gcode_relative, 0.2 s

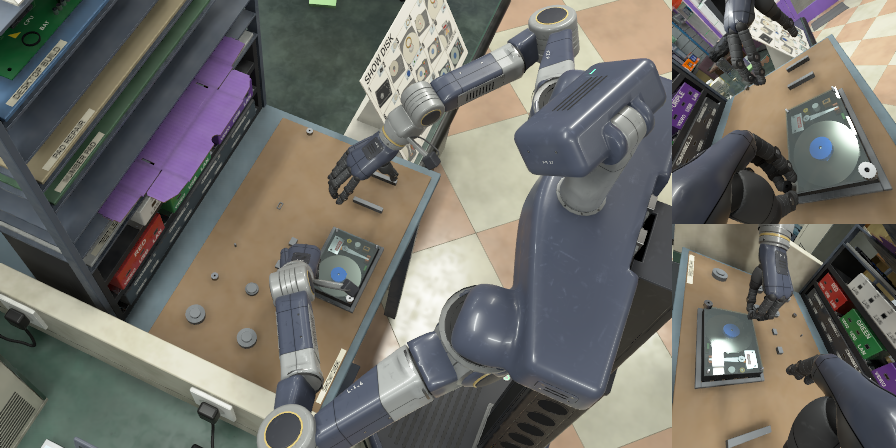R 398 -152 985, 0 0 -100, 64 76 0, 96, tips 15 -18 120, 21 111 122, 4 112 122, -12 113 119, -28 108 99. L 424 69 931, 0 1 -100, -33 95 1, 6, tips 15 -36 124, 24 -57 125, 6 -56 125, -10 -40 64, -21 -39 57. Base. Camera 129 654 2359, 18 -45 -88, -91 -42 3

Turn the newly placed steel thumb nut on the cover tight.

T2 G91 G1 X-0.2 Y0.2 Z0.0 A-0.1 B0.0 C-13.2 S0.0
T2 M100 (thumb) -1.3 3.7 2.2
T2 M100 (ring) 0.0 -0.1 -2.1
T2 M100 (little) 0.0 -1.6 -1.7
